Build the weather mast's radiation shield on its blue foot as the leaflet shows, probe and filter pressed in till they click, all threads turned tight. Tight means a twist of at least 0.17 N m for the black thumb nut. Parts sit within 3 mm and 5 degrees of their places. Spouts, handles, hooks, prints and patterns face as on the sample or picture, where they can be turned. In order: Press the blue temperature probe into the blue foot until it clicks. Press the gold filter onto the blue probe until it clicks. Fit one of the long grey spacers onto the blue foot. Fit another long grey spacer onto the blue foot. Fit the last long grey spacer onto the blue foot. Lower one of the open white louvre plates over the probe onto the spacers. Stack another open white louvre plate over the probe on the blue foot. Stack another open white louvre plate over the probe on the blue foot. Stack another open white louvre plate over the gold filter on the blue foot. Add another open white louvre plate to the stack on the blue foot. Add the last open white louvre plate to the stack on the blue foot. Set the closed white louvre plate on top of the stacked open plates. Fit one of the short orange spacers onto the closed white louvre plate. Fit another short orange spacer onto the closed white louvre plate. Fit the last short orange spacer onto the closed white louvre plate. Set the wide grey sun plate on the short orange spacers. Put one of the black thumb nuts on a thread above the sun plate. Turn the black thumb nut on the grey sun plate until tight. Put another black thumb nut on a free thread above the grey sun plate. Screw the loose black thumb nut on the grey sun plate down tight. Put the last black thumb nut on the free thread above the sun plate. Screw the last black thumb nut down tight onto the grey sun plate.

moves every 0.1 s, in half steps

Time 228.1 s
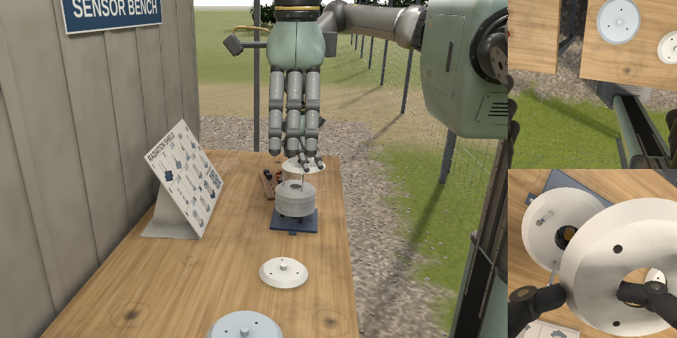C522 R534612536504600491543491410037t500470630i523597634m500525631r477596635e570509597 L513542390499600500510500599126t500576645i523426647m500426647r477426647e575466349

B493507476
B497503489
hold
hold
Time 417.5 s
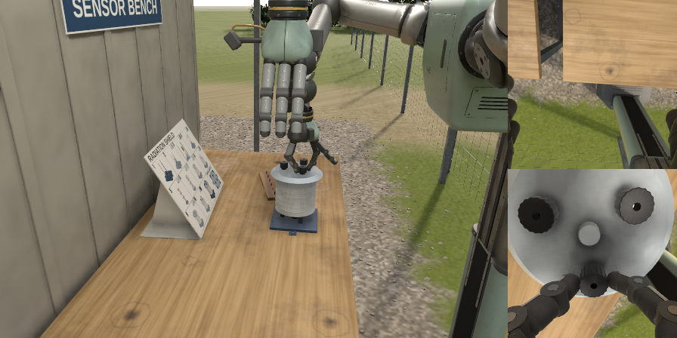C522 R537615533505600501596495527021t500481645i523603629m500519647r477598633e559503589 L512542410499600501516499599126t500576645i523426647m500426647r477426647e572467365

R503498503500606500500t500525487i500494505m500463479r500498502e508518515
R504498502499606498500t500525487i500494505r500494505
R505498503499606498500i500494505m500464480r500494505
R507496502500606500500t500525488i500494505r500494505e512518519
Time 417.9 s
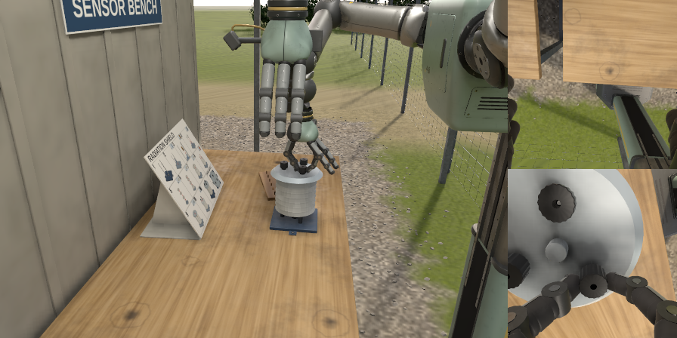C522 R537615533504600497586495449017t500482644i523596635m500518646r477595636e561507594 L512542410499600501516499599126t500576645i523426647m500426647r477426647e572467365

R506496500500604500500i500493505r500495504
R507496499499608498500i500493504r500496503
R507496499499608498500i500493504e508516512
R507496499499606498500i500493504
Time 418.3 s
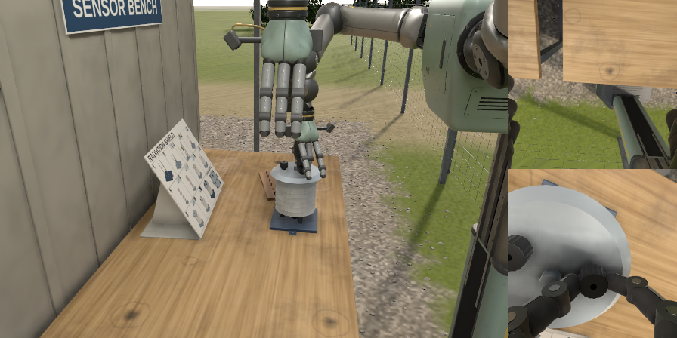C522 R537615533501600496524495403017t500482644i523587640m500518646r477590640e563511597 L512542410499600501516500599126t500576645i523426647m500426647r477426647e572467365

R506496498500606500500i500493504e504512507
R506496498500608500500
R506496498499606498500
R505496496499608498500i500497501e496508495
